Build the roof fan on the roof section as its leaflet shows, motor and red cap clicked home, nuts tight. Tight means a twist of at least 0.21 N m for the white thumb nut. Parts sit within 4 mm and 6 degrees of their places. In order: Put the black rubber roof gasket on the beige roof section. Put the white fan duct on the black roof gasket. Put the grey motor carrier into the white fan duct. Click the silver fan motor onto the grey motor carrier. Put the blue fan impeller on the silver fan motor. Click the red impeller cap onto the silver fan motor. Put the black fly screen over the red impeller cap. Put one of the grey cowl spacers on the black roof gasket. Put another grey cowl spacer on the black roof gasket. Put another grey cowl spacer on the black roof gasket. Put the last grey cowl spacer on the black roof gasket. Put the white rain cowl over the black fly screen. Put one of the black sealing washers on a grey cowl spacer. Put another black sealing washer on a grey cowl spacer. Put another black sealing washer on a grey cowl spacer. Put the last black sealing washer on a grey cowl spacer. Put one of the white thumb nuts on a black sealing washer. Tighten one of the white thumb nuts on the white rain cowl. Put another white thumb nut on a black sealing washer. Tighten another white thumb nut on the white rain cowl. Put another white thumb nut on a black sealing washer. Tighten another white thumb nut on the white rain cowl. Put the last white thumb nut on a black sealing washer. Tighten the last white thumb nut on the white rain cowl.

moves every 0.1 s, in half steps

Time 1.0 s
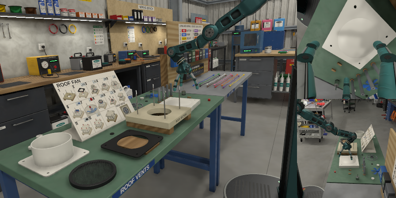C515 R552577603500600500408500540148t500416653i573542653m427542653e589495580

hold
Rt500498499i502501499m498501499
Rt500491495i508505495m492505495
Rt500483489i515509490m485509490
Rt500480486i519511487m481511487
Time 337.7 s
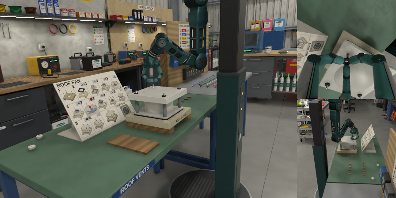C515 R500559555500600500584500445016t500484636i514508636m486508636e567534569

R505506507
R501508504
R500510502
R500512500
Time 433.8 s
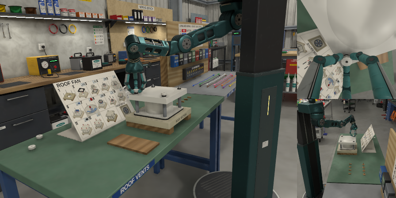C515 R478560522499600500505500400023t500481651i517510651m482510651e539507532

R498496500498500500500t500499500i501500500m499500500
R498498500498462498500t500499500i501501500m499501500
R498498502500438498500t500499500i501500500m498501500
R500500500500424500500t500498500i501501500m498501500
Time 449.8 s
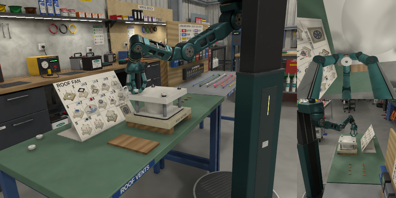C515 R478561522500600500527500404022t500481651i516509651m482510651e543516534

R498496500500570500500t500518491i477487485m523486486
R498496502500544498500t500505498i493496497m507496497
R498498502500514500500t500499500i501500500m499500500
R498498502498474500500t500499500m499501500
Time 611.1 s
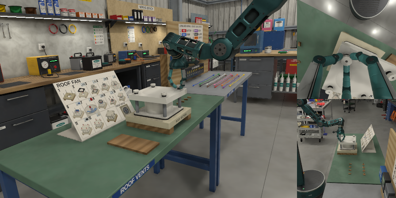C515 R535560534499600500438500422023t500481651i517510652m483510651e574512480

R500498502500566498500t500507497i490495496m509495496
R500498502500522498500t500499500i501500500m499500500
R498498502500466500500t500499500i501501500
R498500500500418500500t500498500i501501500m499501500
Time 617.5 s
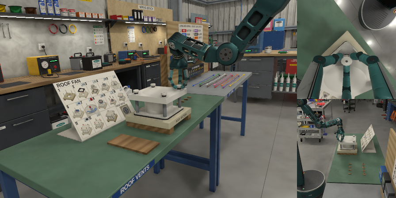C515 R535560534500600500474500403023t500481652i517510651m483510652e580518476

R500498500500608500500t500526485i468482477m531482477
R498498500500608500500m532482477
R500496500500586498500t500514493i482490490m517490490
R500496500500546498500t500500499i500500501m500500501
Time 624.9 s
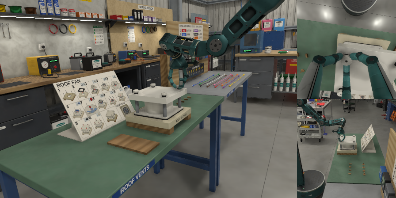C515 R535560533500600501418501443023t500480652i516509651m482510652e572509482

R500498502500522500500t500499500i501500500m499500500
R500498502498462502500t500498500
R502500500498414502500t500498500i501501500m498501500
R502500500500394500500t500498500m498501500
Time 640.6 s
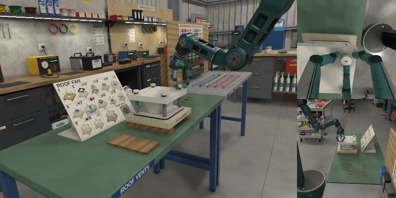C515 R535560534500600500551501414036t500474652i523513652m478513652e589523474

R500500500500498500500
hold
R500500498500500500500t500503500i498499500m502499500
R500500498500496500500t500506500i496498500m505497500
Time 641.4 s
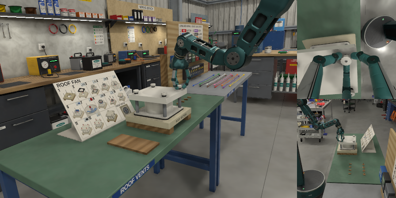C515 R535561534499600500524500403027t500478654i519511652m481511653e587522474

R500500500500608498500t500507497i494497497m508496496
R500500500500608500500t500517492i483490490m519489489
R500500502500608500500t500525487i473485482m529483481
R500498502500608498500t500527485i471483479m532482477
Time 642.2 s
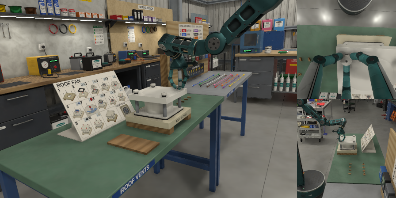C515 R535561534500600500413500452025t500479652i517510652m482511652e571507483

R502498500500416500500t500498500i501501500m498501500
R502498500500396500500t500498500i501501500m498501500
R500500500500392500500t500495500i504502500m496502500
R500502500500392500500
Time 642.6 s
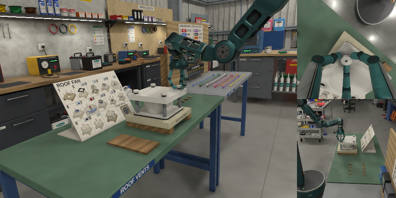C515 R535560534500600500466500406031t500476652i520511652m479512653e579517477

R500502500500392500500
R502500500502392502500i502501500
R502500500502398502500t500503500i498499500m503498500
R502500500500434502500t500505500i496498500m505497500
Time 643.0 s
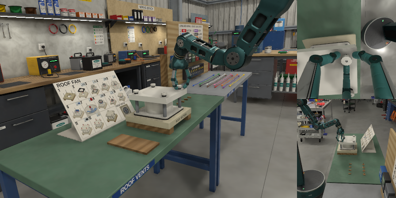C515 R535561534500600500536500407037t500473652i523513652m477514653e588522474

R500500500500480502500t500505500
R500500500500538500500t500505500i496498500m505497500
R500502498500584500500t500505500i496498500m501499500
R500500500500604500500t500500499i496498500
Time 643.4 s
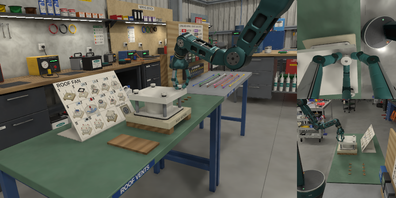C515 R535561534499600500525500403027t500478653i519511652m481511653e587522474

R500500500500608498500t500506497i493496497m509495496
R498500500500610498500t500517492i481489489m522487488
R498500502500610500500t500526486i472484479m532481477
R500500502500608500500t500528484i469482476m535480474
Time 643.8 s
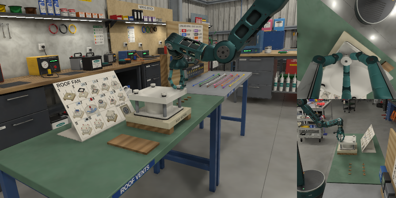C515 R535561534499600500445500416023t500480652i517510652m482510652e577515478

R500498502500600498500t500521489i476486484m527484482
R500498502498566498500t500507497i491495496m509495496
R502498502498522500500t500499501i501500501m499500501
R500498500500464502500t500498500i501501500m498501500
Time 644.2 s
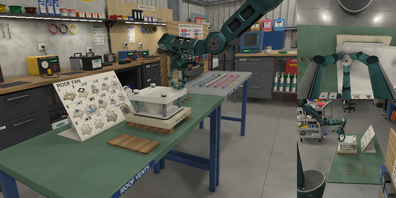C515 R535561534500600500412501452025t500479652i518510652m482511653e571507483

R500500500500414502500t500497500i501501500m498501500
R502500500500394500500t500497500i501501500m498501500
R502500500500392500500t500495500i504502500m495503500
R500500500500392500500i505503500m496502500
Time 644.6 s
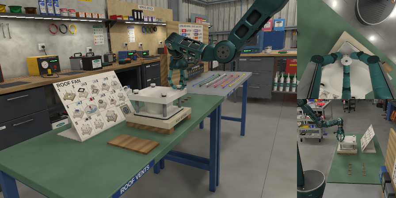C515 R535560534500600500457500410030t500476652i520511652m480512653e579517476

R500502500500392500500t500498500i504502500
R502500500502392500500
R502500500502400502500t500502500i497498500m503498500
R502500500500436502500t500508500i496498500m505497500
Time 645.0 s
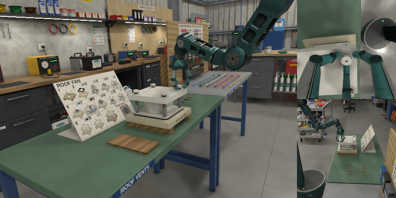C515 R535561534500600500536500407038t500473652i524514652m476514653e588522474

R500500500500480500500t500505500i496497500
R500500500500536500500t500505500i496497500m505497500
R500502498498584500500t500499500i496497500m501499500
R500500498500606500500i496497500
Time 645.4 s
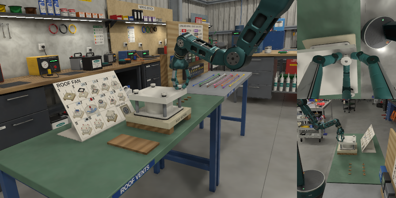C515 R535561534500600500525500403027t500478653i518511653m480511653e586522474

R500500500500608500500t500511495i488493493m514492492
R498500502500608500500t500523489i477487485m527485483
R498500502500608498500t500529483i468481474m535480473
R498498502500608498500t500527485i469482476
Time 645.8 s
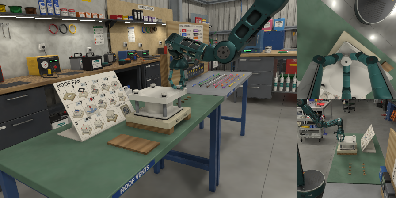C515 R535561533499600500446500416023t500480652i516509651m482510652e577515478

R500496502500602498500t500521490i475486484m527485483
R500496502500568498500t500507497i491495496m509495496
R500496502500522500500t500499500i501500500m499500500
R500498502498462502500t500498500m498501500
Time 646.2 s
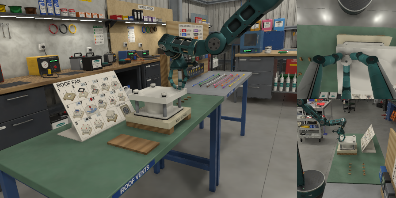C515 R535561533500600501412501452025t500479652i517510652m482511652e571507483

R500498502498416500500t500498500i501501500m498501500
R502500500500396500500t500498500i501500499m498501500
R502500498500392500500t500496500i502501499m496502500
R502500500500392500500t500497500i502501499
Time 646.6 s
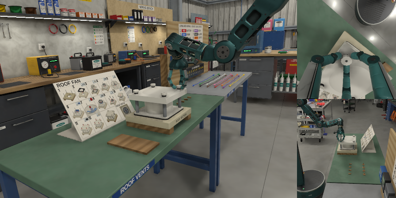C515 R535561534500600500456500410030t500476652i519511652m480512652e579517476

R502500500500392500500i503502500
R502502500500392502500t500499500i503502501
R500500500502400502500t500502500i499500501m502499500
R500500500502434502500t500504501i497498501m507496501
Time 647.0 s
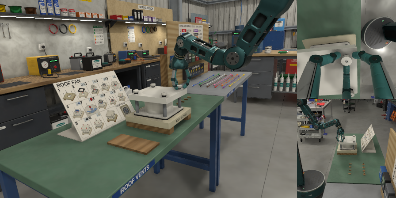C515 R535561534500600500544500410036t500474652i522513652m477513652e588522474

R500500500500480500500t500504500m508495500
R500500498498538500500t500505500i496498500m504498500
R500502498498584500500t500505500i495497500m500500499
R500502500500604500500t500505498i494496497m508496496
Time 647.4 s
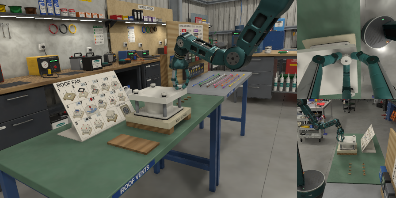C515 R535561534500600500525500403027t500478653i519511653m481511653e586522474

R500502500500608500500t500516492i481489489m522488488
R500500500500608498500t500525486i471483479m532481478
R500500500500608498500t500526485i469482477m533481476
R500500500500610498500t500526485i469482477m534480475
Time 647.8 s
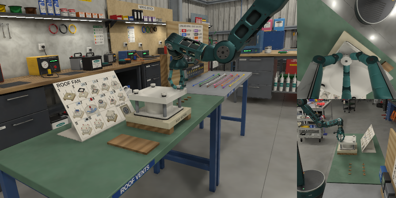C515 R535561534500600500455500411023t500480652i517510652m483510652e577515478

R500498500500602498500t500520489i475486484m527485483
R502498500500566498500t500507497i491495496m510494496
R502498500500520500500t500499500i501500500m499500500
R502498500500462502500t500498500
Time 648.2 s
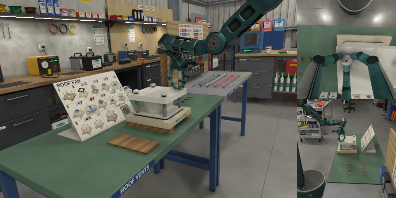C515 R535561534500600501412501452025t500479652i518510652m482510653e571507483

R502500500498416500500t500498500i501501500m499501500
R502500500500396500500t500498500i501501500m498501500
R500500500500390500500t500496500i503502499m497502499
R500500500502390500500t500497500
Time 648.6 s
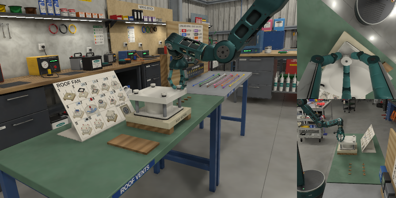C515 R535561534500600499466500406031t500476652i520511652m480512652e579517477

R500500500502392502500i503502500m497502500
R500500500500392502500
R500500500500400502500
R500498502502438502500t500499500
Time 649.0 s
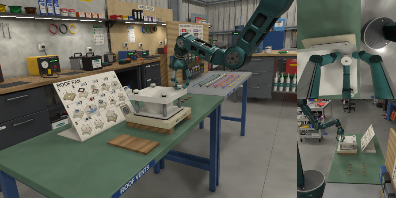C515 R535561534500600500544499410036t500474652i523513652m477513652e588522474

hold
R500500500
R500502498500500500500
Ri501501500
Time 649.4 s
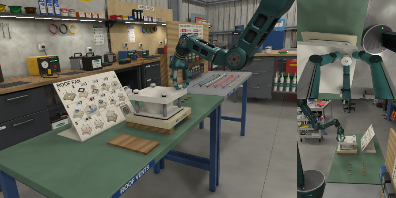C515 R535561534500600500552500415037t500473652i523513652m477513652e589523474

Rt500502500i499499500m502499500
R500500500500496500500t500507500i494496500m504498500
R500500500500500500500t500509500i492495500
R500500500498540500500t500504500i497498500m504498500
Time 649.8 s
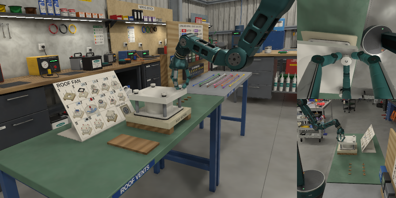C515 R535561534500600501553501415031t500477652i520512652m479512652e589523474

R500500498498584500500t500498500i496498500m504498500
R500500498500604500500t500505498i494496497m507496497
R498500500502608498500t500517492i480489489m519489489
R498500502500608498500t500528486i471483479m530483479
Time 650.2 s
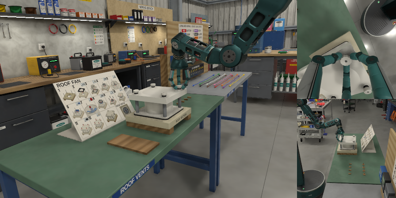C515 R535561533500600500484500401025t500478652i516509652m481511652e582519475

R500498502500610500500t500529483i468481475m532481476
R500498502500610500500t500528484i469482476
R500498502500600498500t500521489i476485484m525485484
R500496502500566498500t500507497i491495496m509495496
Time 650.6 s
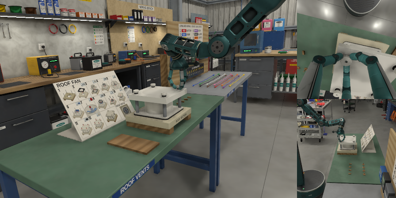C515 R535561533500600501418500443023t500480652i516509651m482510651e572509482

R500496502500522500500t500499500i501500500m499500500
R502498502498464500500t500498500m499501500
R502498502498416500500t500498500i501501500m498501500
R500500500500396500500t500498500i501500499m498501500
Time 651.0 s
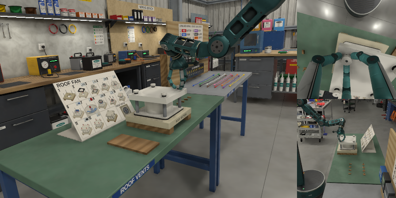C515 R535561534500600500425500434028t500478652i519511652m480511652e574512480

R500500498500392500500t500497500i502501499m497502500
R502500500500392500500m498501500
R502500500500394502500
R502502500500394502500t500499500i502501500
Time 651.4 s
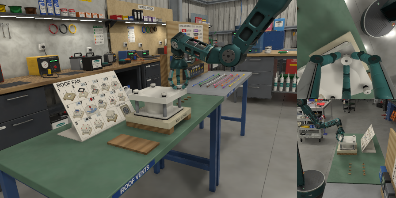C515 R535561534500600499506499400033t500475652i521512651m478513652e584520474

R502500500502400502500t500502500i500500501m501499500
R500500500502434502500t500504500i498499501m503498500
R500500500500478500500m503498501
R500502500500536500500t500504500i496498500m503498500
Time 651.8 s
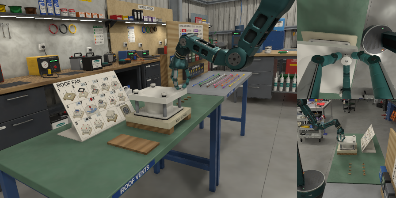C515 R535561534500600500553500415029t500478652i520512652m480512652e589523474

R500502498500584500500t500504500i496498500m504498500
R500500498500604500500t500499500i498499500m501500500
R500500500500608500500t500510495i487493493m513492493
R500500500500608500500t500521489i475486484m526485484
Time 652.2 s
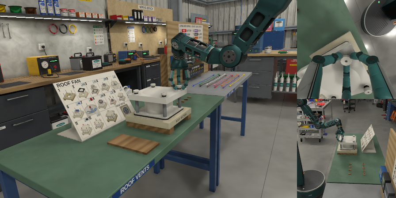C515 R535561533499600500484500401026t500478652i517510652m481511652e582519475

R500498502500608498500t500528484i468482476m533481475
R498498502500610498500
R500496502500602500500t500520489i476486484m525485483
R500496502500566500500t500507497i491495496m509495496
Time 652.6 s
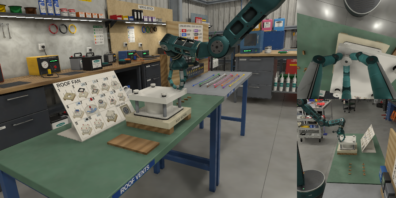C515 R535561533500600501418500443023t500480651i516509651m482510651e572509482

R500496502500522500500t500499500i501500500m499500500
R500496502500466500500t500498500m499501500
R500498502500418502500t500498500i501501500m499501500
R500500500500396502500t500498500i501501500m499501500
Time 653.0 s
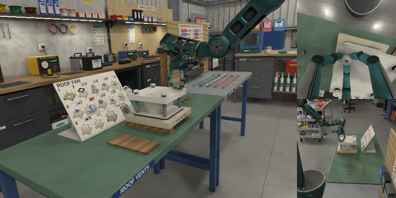C515 R535561534500600500424500435028t500478652i519511652m481511652e574512480

R502500500500392500500t500497500i502501499m497502500
R502500500500392500500i502501499
R500502500500392500500i503502500
R500502500500392500500t500499500
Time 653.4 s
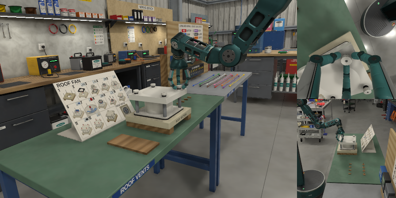C515 R535561534500600500496500400033t500475652i520512651m478513652e584520474

R502500500502400502500t500501501i499500501m501499501
R502500500502434502500t500507501i497498501m503498501
R502500500500478502500t500504500
R500500500498538500500t500505500i496498500m505497500
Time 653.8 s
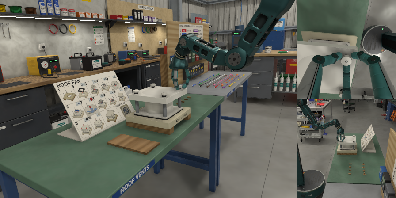C515 R535561534500600501553501415030t500478653i520512653m479512653e589523474

R500502498498586500500t500501500i495497500m501499500
R498500498500604500500t500510496i489494495m512493494
R500500500500608498500t500520490i478487486m524486485
R500500500500608498500t500528484i470483477m531482477
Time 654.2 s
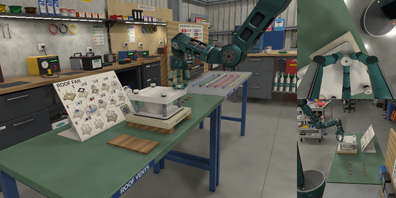C515 R535561534500600499494499400025t500479653i517510653m481511653e582519475

R498498500502608498500t500526486i472484479m530483479
R498498500500610498500t500525486i472483479m530482479
R498498500500604500500t500520490i477487485m524486485
R500496502500568500500t500507497i492495496m509495496
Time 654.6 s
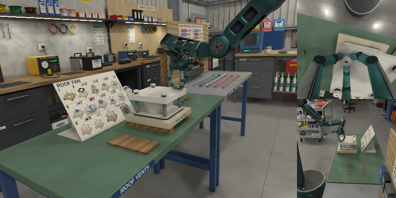C515 R535561534500600501418500442023t500480652i516509651m482510652e572509482

R500498502500524500500t500499500i499500500m499500500
R499498504500466500500t500499500i501501500
R498498502498418500500t500498500i501501500m500500499
R498500500498396500500t500498499i501501499m499500499
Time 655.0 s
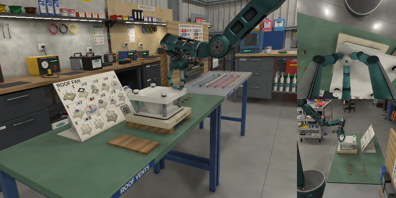C515 R535561534500600500431500427028t500478652i519511652m480511652e574512480

R500500500500392500500t500495500i504502500m496502500
R502500500502392502500t500495500i505503500
R502500498500392502500
R502500498500392500500
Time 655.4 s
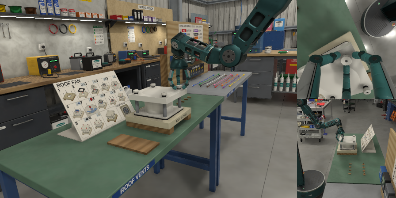C515 R535561534500600500497500400036t500473652i522513652m477513652e584520474

R502500502502400500500t500503500i498499500m502499500
R500502502502436502500t500509500i492496500m507496500
R500502500500472502500t500502499i497498499m503498499
Rt500511495i486492493m515492493
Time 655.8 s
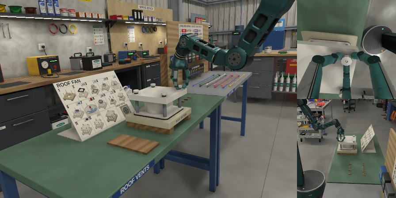C515 R535561534500600501553501415029t500478652i520512652m480512652e589523474

R500500500500504500500t500502499i498499499m502499499
R500498500500532500500t500513496i485491493m515491493
R502498500500560500500t500521490i474485484m526485484
R500500500500572500500t500527485i468481476m533481476
